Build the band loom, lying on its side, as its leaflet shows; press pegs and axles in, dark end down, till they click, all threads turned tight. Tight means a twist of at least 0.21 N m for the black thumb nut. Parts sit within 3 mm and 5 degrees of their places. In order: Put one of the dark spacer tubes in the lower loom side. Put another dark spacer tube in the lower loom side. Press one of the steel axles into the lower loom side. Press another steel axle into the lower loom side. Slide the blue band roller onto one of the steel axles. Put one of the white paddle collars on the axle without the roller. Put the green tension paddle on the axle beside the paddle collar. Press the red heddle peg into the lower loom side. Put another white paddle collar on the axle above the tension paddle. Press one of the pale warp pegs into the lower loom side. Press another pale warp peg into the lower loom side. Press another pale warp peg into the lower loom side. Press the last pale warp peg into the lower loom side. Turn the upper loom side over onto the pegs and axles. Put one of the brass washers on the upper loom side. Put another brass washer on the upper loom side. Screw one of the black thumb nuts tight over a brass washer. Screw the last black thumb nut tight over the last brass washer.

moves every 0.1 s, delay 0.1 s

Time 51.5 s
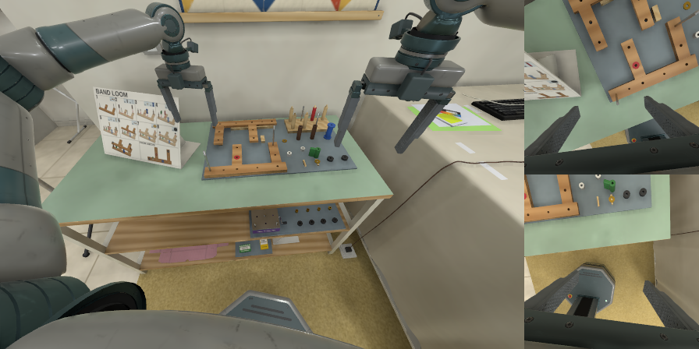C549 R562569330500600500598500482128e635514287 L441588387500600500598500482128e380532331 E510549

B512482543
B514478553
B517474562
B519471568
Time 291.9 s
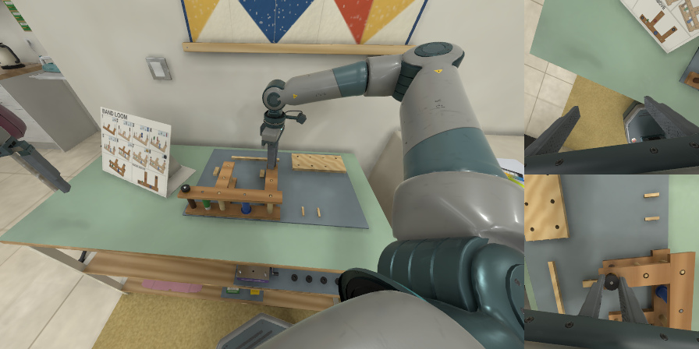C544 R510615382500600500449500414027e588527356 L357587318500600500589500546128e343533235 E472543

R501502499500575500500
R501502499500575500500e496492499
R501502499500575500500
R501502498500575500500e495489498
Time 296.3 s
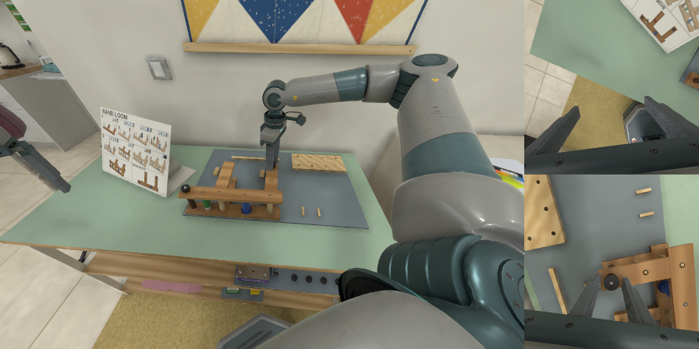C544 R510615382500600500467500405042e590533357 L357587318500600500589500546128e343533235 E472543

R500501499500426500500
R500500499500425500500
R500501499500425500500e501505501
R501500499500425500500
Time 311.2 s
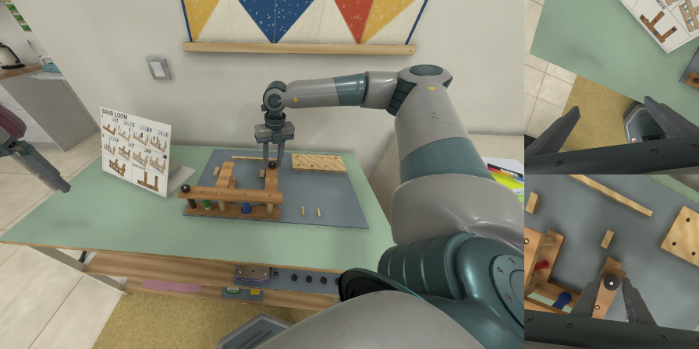C544 R510615382500600500592500540042e591538358 L357587318500600500589500546128e343533235 E472543

R500501499500461500500
R501501499
R501501499501493500460
R501500499501498500460
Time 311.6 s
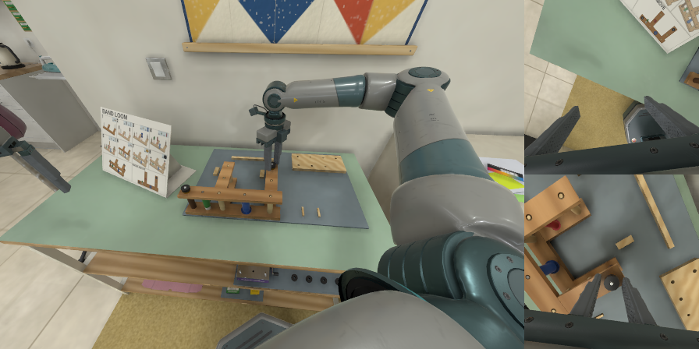C544 R510616382500600500567500575042e591539358 L357587318500600500589500546128e343533235 E472543

R500500499500499500466
R500500499500500500500
hold
R500500499500514500500
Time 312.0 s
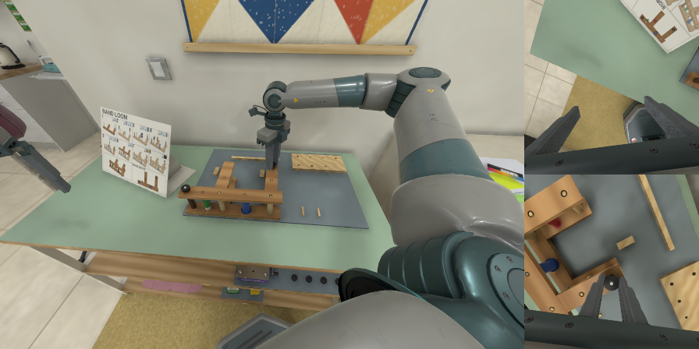C544 R510616382500600500566500575027e591539358 L357587318500600500589500546128e343533235 E472543

R500500499500536500500e498496500
R500500499500556500500
R500500499500568500500e499492499
R500500499500572500500
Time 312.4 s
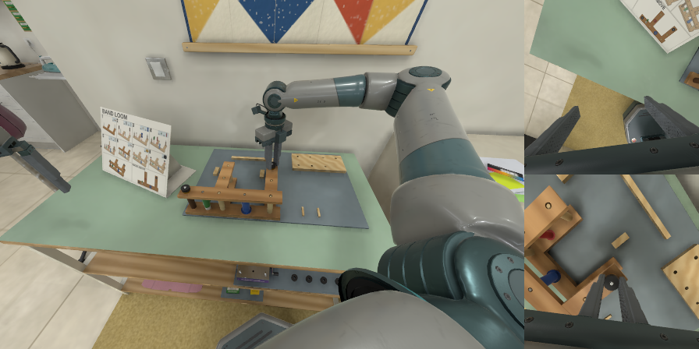C544 R510615382500600500589500546027e591538358 L357587318500600500589500546128e343533235 E472543

R500500499500574500500
R501500499500574500500e500494499
R501500499500575500500
R501500499500575500500
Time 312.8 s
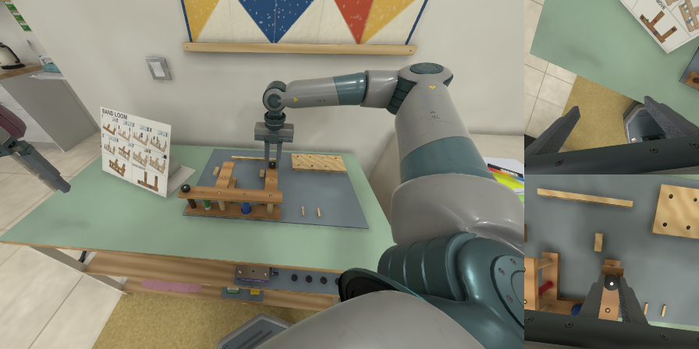C544 R510615382500600500598500479027e590537358 L357587318500600500589500546128e343533235 E472543

R501500499500575500500e499493499
R501500499500575500500
R501500499500575500500
R501500499500575500500e499493499
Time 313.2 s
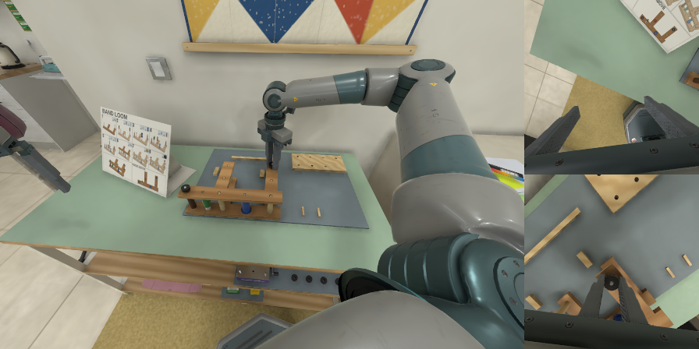C544 R510615382500600500543500410027e590535357 L357587318500600500589500546128e343533235 E472543

R501500499500574500500
R501500499500574500500
R501500499500574500500e499494499
R501500499500575500500
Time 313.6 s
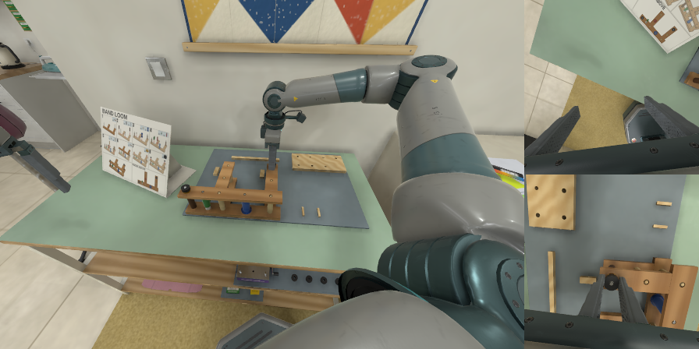C544 R510616382500600500475500403027e590533357 L357587318500600500589500546128e343533235 E472543

R501500499500575500500
R501500499500575500500e498492499
R501500498500575500500
R501500498500575500500
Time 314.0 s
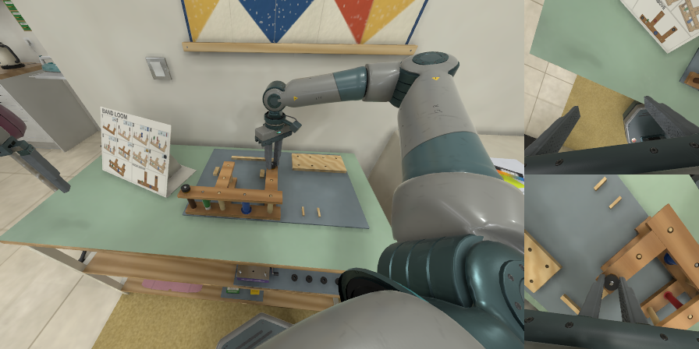C544 R510615382500600500413500451027e590532357 L357587318500600500589500546128e343533235 E472543

R501500498500575500500e497492499
R501500498500575500500
R500500498500574500500e496490499
R500500498500574500500
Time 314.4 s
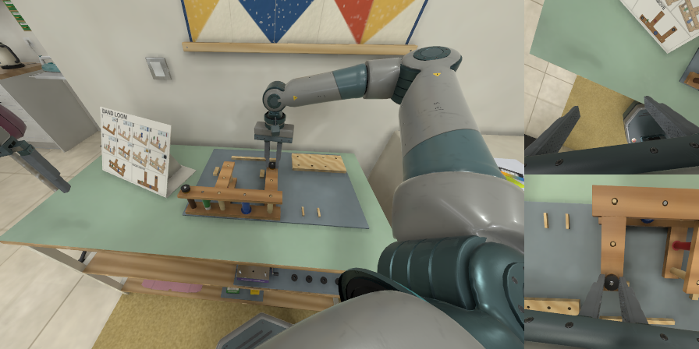C544 R510616382500600500404500529027e589529356 L357587318500600500589500546128e343533235 E472543

R500500498500574500500
R500500499500561500500e497492499
R500500499500539500500
R500500499500519500500
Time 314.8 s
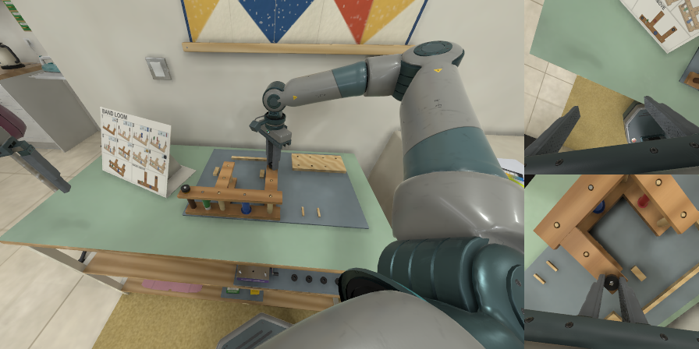C544 R510616382500600500458500591027e588526356 L357587318500600500589500546128e343533235 E472543

hold
hold
hold
R500500499500500500515
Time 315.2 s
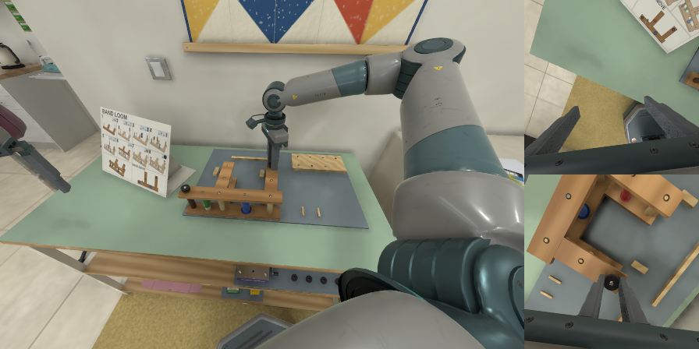C544 R510616382500600500467500595027e588526356 L357587318500600500589500546128e343533235 E472543

hold
hold
R501501499500486500500
R501501499500465500500
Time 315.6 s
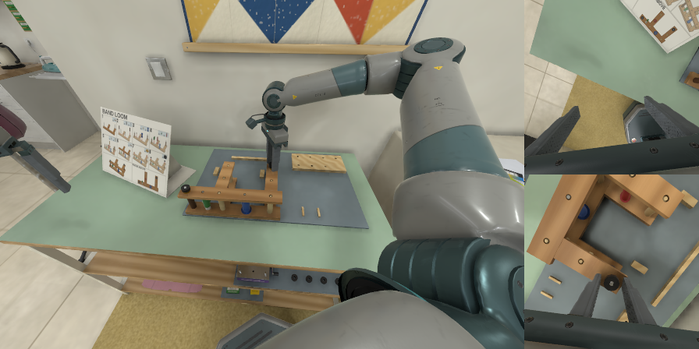C544 R510616382500600500467500594042e588526356 L357587318500600500589500546128e343533235 E472543

R501501499500444500500
R500500499500433500500e502507501
R500500499500428501500
R501500499500426501500e501506501
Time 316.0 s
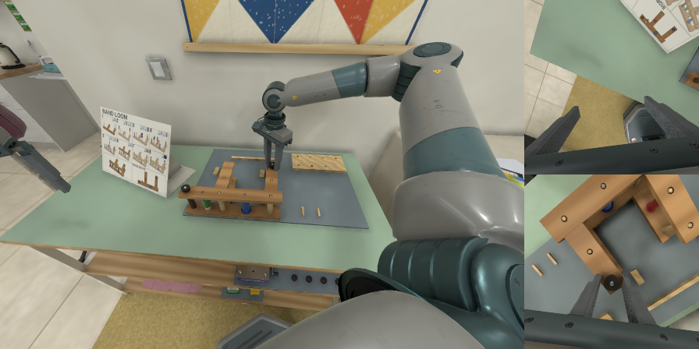C544 R510616382500600500428500570042e588528356 L357587318500600500589500546128e343533235 E472543

R501501499500425500500
R501501499501425500500
R500501499501425500500e501506501
R500501499500426500500
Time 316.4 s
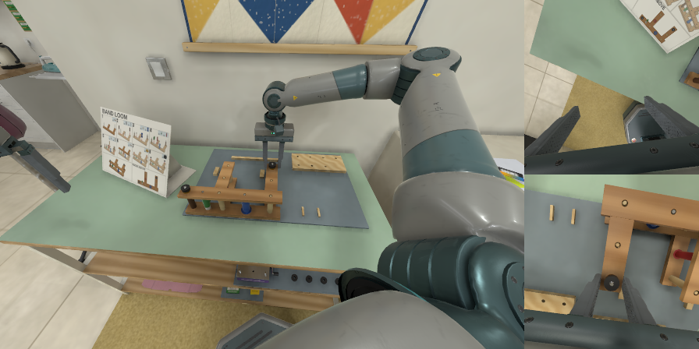C544 R510616382500600500401500487042e589531357 L357587318500600500589500546128e343533235 E472543

R500500499500426500500
R500500499500426500500e501505501
R501500500500425500500
R501500499500425500500
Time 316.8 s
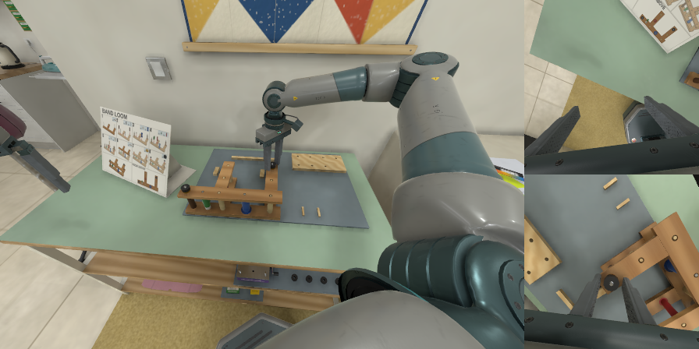C544 R510615382500600500433500426042e590532357 L357587318500600500589500546128e343533235 E472543

R501501499500425500500e501505501
R501501499500425500500
R500500499500426500500
R500501499500426500500e500505501
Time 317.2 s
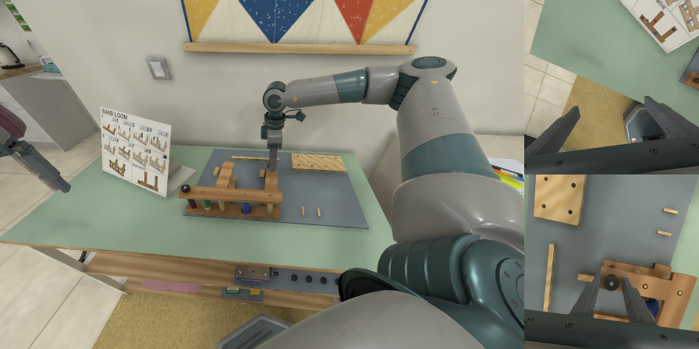C544 R510616382500600500507500400042e590534357 L357587318500600500589500546128e343533235 E472543

R500501499500426500500
R500500500500425500500
R501500499500425500500e499504501
R501500499500425500500
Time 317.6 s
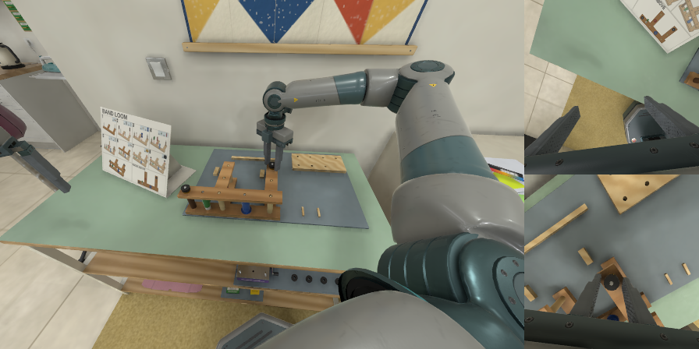C544 R510616382500600500583500444042e591537357 L357587318500600500589500546128e343533235 E472543

R501501499500425500500
R500501499500425500500e499504501
R500501500500426500500
R500500500501426500500
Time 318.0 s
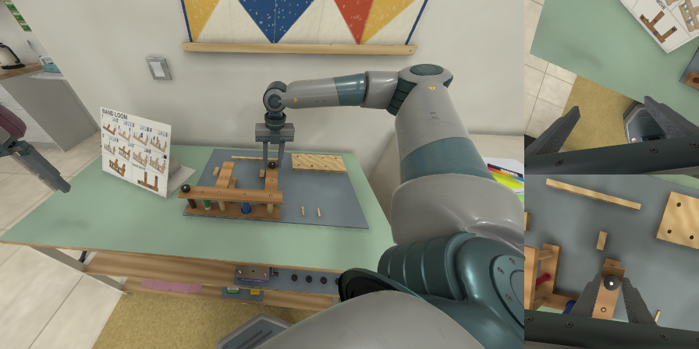C544 R510616382500600500599500511042e591538358 L357587318500600500589500546128e343533235 E472543

R500500499501440500500e498502501
R501501499500461500500
R501500499500481500500
R501500499500493500460
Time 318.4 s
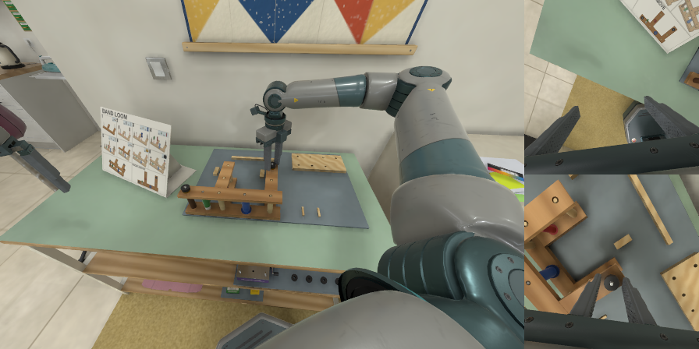C544 R510615382500600500570500571042e591539358 L357587318500600500589500546128e343533235 E472543

R500500499500498500460
R500501499500500500471
hold
hold
R500501499500514500500
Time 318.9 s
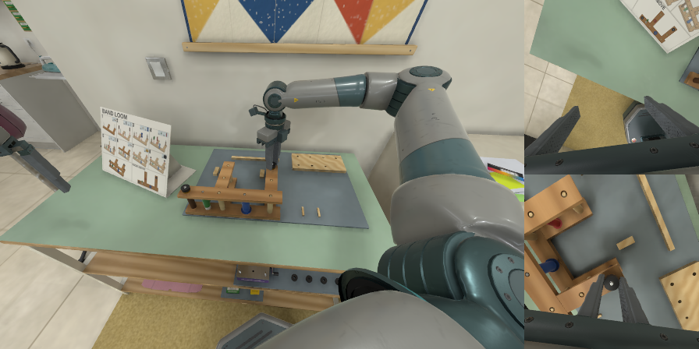C544 R510615382500600500566500575029e591538358 L357587318500600500589500546128e343533235 E472543

R500501499500536500500
R501501499500556500500e498496500
R501501499500569500500
R501501499500573500500
